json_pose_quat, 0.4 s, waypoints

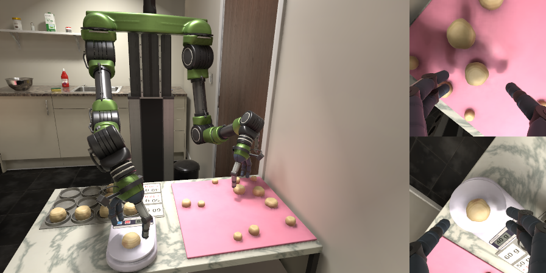R 750 -83 103, 0 0 -100, -71 -71 0, 88, tips 0 -53 146, 12 52 147, -12 52 147. L 485 331 72, 0 0 -100, 71 -71 0, 88, tips 0 53 145, 12 -52 146, -12 -52 147. Base. Camera 1361 -34 563, -92 22 -32, 22 97 4
{"right": {"position": [0.750, -0.083, 0.103], "rotation": [0.001, 0.924, -0.382, -0.002], "gripper": 0.088, "thumb": [0.000, -0.053, 0.146], "index": [0.012, 0.052, 0.147], "middle": [-0.012, 0.052, 0.147]}, "left": {"position": [0.485, 0.331, 0.072], "rotation": [0.001, 0.924, 0.382, 0.000], "gripper": 0.088, "thumb": [0.000, 0.053, 0.145], "index": [0.012, -0.052, 0.146], "middle": [-0.012, -0.052, 0.147]}, "base": [0.000, 0.000, 0.000]}

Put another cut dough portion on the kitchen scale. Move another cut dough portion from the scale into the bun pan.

{"right": {"position": [0.753, -0.081, 0.102], "rotation": [0.000, 0.925, -0.380, -0.001], "thumb": [0.000, -0.052, 0.145], "index": [0.012, 0.051, 0.147]}, "left": {"position": [0.483, 0.334, 0.065], "rotation": [0.000, 0.924, 0.383, 0.000], "gripper": 0.089, "index": [0.012, -0.052, 0.147], "middle": [-0.012, -0.051, 0.147]}}
